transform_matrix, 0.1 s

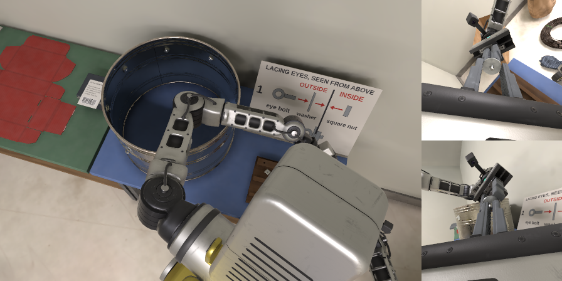R 415 -86 217, 10 86 50, 99 -12 0, 6. L 417 -64 230, -10 -86 -50, -72 41 -56, 30. Base. Camera -7 46 1117, 32 25 -91, 64 -77 1
right matrix: -0.058 0.993 0.102 0.415 -0.500 -0.117 0.858 -0.086 0.864 -0.001 0.503 0.217; gripper: 0.006
left matrix: -0.690 -0.717 -0.100 0.417 -0.301 0.410 -0.861 -0.064 0.658 -0.564 -0.499 0.230; gripper: 0.030
base: 0.000 0.000 0.000

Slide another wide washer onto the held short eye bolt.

right gripper: 0.000
left matrix: -0.690 -0.717 -0.100 0.417 -0.301 0.410 -0.861 -0.064 0.658 -0.564 -0.499 0.231; gripper: 0.042
